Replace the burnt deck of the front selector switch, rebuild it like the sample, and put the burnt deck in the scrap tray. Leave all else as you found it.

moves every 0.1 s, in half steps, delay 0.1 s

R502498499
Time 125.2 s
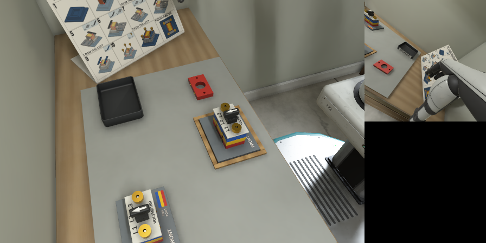C553 R512603458500600500405500470136t521485675i530648677m506649678r482650673l460647646e608514397

Ri499500500m500497500
Ri497500500m500473498r500485502l500497502
Ri494500500m501438479r501441491l502469509
Ri493500499m502425446r502417458l509424494
Rm503449441r503434425l510416453
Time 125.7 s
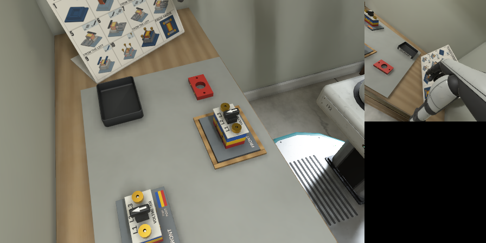C553 R512603458500600500405500470116t521484675i525648677m506596664r483603669l462623654e608514397

Rm502480460r501474440l505453435
Rm501496486r501495474l502489452
Rm500499491r501500497l500500485
Ri500501500r501500495l501500494
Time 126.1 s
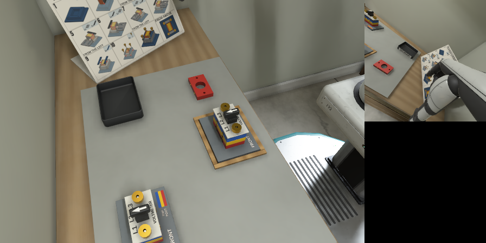C553 R512603458500600500405500470097t521484675i522643678m509562612r485556599l470555589e608514397

R502500486t500506501i500496500
R504502469t500511501i500490500
R507502447t500513501i500488500
R510504424t500513500i500489500r500500499
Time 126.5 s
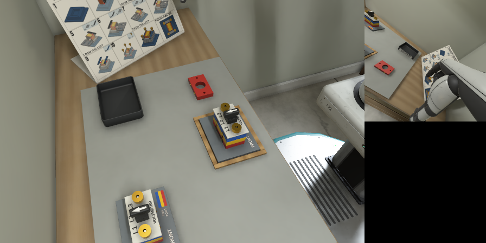C553 R512603454500600500405500470083t522493676i522635678m509561606r486557595l470555585e610512393

R513506405t500512500i500488500
R514508399t500512500i500489500
R514508399t500512500i500489500
R512508400t500511500i500488500
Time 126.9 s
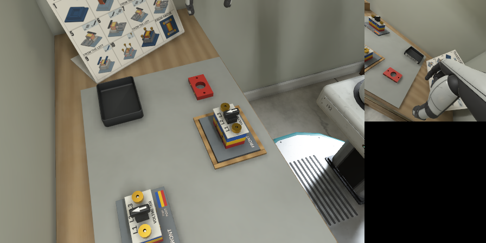C553 R515605434500600501405500470060t522510677i522620678m509561606r486557594l470555585e618507381

R512508400t500510500i500488500
R512508400t500510500i500495500
R513508398t500499500
R514508399t501510499i501487498m500500497r500500498l500501498
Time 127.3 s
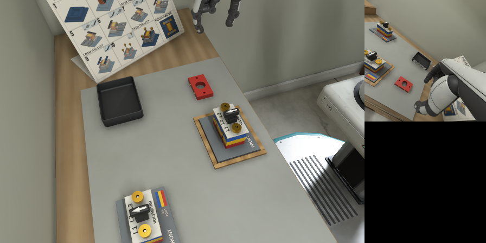C553 R517607415500600501405500470042t522521677i522608678m509561606r486557594l470555585e626506373

R514508399t500501500i500498500m500501500r500500499l500501500
R512510400t499504500i499501500m500500501
R513512398r500500501l500500501
R512514400
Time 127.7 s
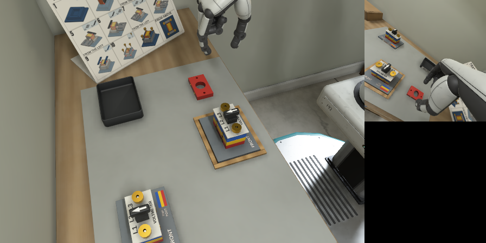C553 R520610390500600501405500470037t521526677i522605678m509562606r486557593l470556585e639505366

R513514402t500501500
R513516402
R512516403
R513516408
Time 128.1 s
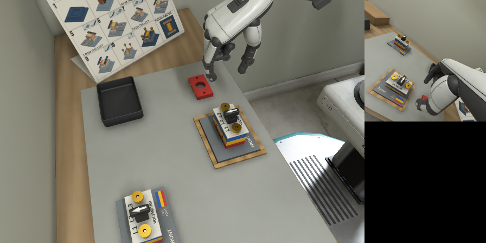C553 R523613371500600501405500470036t521527677i521606678m509561606r486557594l469556585e645506365

R509512423
R506508445
R504504472
R502500489
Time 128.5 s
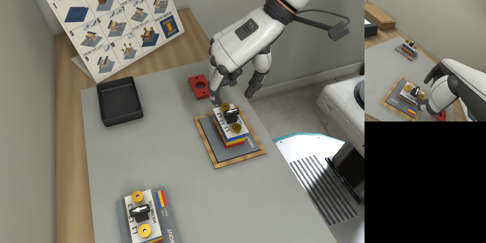C553 R525616353500600501405500470036t521527677i521606678m509561606r486557594l469556585e648506368

hold
hold
hold
hold
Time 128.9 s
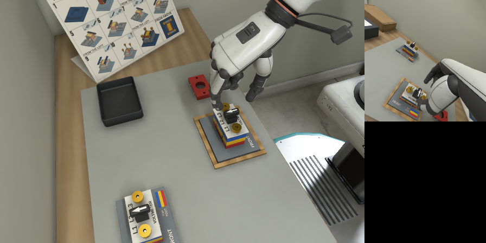C553 R525616352500600500405500470036t521527677i521606678m509561606r486557594l469556585e648506368

R498514504
R494530505
R492544506
R492548506
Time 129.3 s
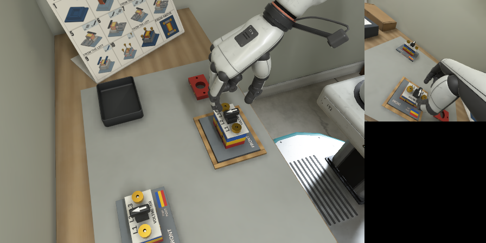C553 R524620353500600500405500470036t521527677i521606678m509561606r486557594l469556585e643506368

R496540505
R501526502
R503510500501502502500
hold
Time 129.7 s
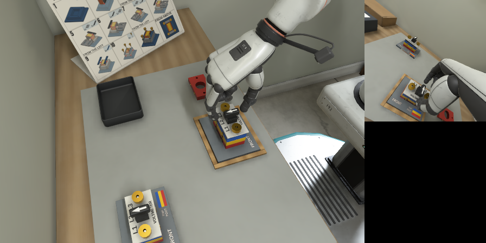C553 R523628354500600500405500470036t521527677i521606678m509561606r486557594l469556585e638505368

hold
hold
Rt500503500i500498500
Rt500505500i500496500
Rt500505500i500496500
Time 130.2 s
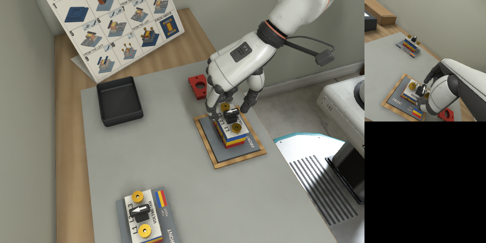C553 R523628354500600500404500471033t521528677i522605678m509561606r486557594l469556585e639505368

Rt500504500i500496500
Rt500504500i500496500
Rt500504500i500496500
Rt500504500i499495500
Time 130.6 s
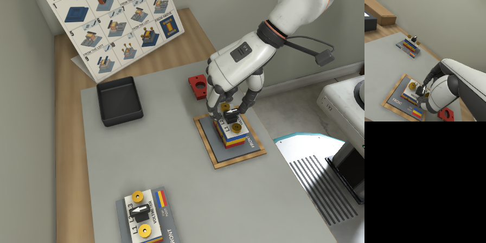C553 R523628354500600500404500471026t521534677i522600678m509561606r486557594l469556585e639505368

Rt500499500i499495500
Ri500495500
Ri500495500
Ri500494500
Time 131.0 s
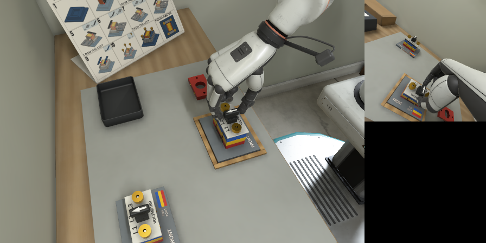C553 R523628354500600500404500471023t521534677i521595678m509561606r486557594l469556585e639505368

Ri500494500
Rt501512498i501489497m500500498r500500498l501500498
Rt502524494i503478492m500500495r500500496l501500496
Rt503533490i505469488r500500496
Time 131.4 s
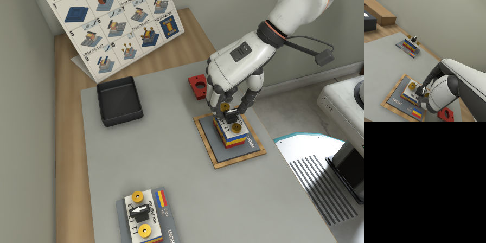C553 R523628354500600500404500471020t521535676i522591678m509561604r486557593l470556584e638505368

Rt503531491m500500495r500500496l501501496
Rt503532491i506469489m500500495r500500496l501501496
Rr500501496
Rm500500496r500501496l500501497
